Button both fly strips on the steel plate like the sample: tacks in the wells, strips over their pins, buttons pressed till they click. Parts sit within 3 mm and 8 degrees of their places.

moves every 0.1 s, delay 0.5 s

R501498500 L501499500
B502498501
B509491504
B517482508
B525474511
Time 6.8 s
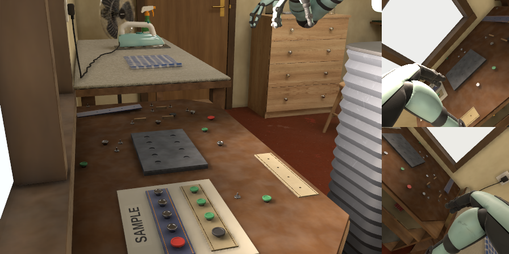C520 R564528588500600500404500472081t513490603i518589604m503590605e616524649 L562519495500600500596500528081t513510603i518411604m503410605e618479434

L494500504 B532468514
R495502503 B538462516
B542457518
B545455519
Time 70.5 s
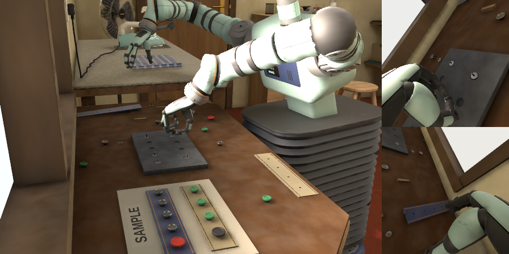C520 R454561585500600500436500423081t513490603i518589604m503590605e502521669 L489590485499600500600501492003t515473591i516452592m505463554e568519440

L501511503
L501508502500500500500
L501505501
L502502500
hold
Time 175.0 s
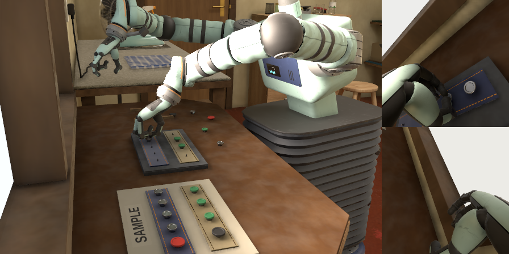C520 R436560532500600500435500424034t512508593i513571594m506536562e474534618 L471594485499600500584501554000t514468587i516454588m505464561e546522454

Lt500499500
Lt500502502i499497502m500500506
L502498501t500505502i499495502
L504492507500502500500t499511503i498489502
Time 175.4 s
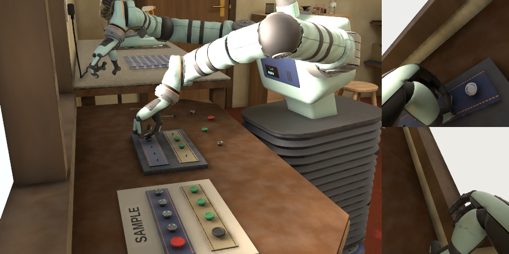C520 R435561532500600500435500424034t512508593i513571594m506536562e474534618 L471593485500600500584500554000t515466589i516456590m505463558e546522454

L507487514500504500500t499514501i498485501
L511486523500505500500t500509500i499490500e498489506
L514489531500505500500t500504499i500496499
L516493538500506500500i500501499
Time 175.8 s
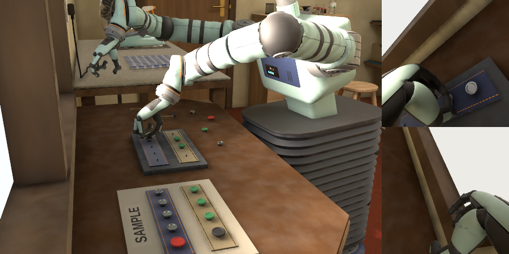C520 R436560532500600500435500424034t512508593i513571594m506536562e474533618 L471593485500600500584500554000t515466589i516455590m505464557e547522454

L518496543500506500500i500501500
L520498546500506500500
L521499546500506500500
L520499546500506500500
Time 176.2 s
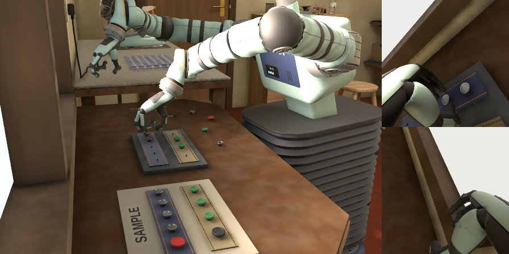C520 R436561532500600500435500424034t512508593i513571594m506536562e474534618 L475589493500600500587500549015t514480591i514441592m505463562e546517457

L520498546501506500500
L520498545501507499500
L520499545500507499500
L520501546500506500500
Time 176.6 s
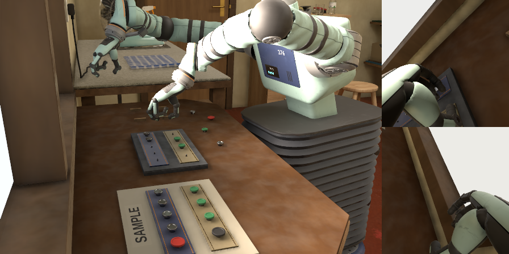C520 R436561532500600500435500424034t512508593i513571594m506536562e474534618 L481588509500600500591501541015t514480590i514442592m505463562e542514462

L520502544501506500500
L518505539501506500500
L515507532500506500500
L511506523500505500500
